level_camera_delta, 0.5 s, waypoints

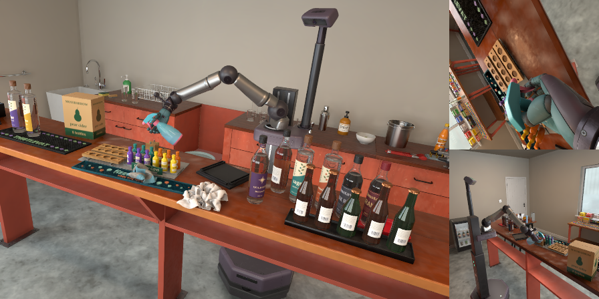R -352 516 1639, -23 14 -96, -38 90 22, 42, tips 15 20 124, 21 76 125, 4 77 125, -13 72 122, -27 75 109. Base. Camera 674, 3 35 93, 100 -9 0

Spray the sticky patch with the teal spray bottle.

R500499500500500499458t505540486i499474493m500484495r500499500l500498500 B500500500
